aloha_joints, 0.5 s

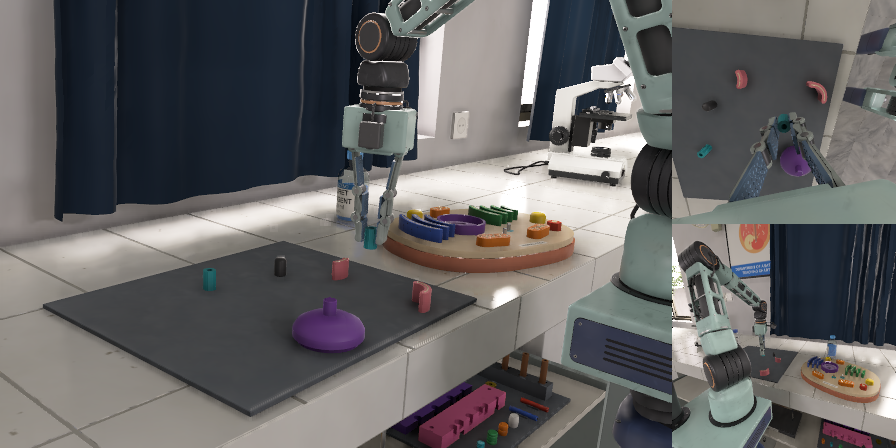R joints -70 25 -63 114 28 57 62, 427 134 125, 0 1 -100, -93 -38 -1, 19. Torso joints 438. Base. Camera -204 952 400, 63 -73 -25, -75 -66 5
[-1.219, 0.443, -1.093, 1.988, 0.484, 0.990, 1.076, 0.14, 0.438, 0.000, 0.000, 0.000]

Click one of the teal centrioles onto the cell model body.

[-0.935, 0.372, -1.115, 2.060, 0.410, 0.949, 0.778, 0.00, 0.438, 0.000, 0.000, 0.000]
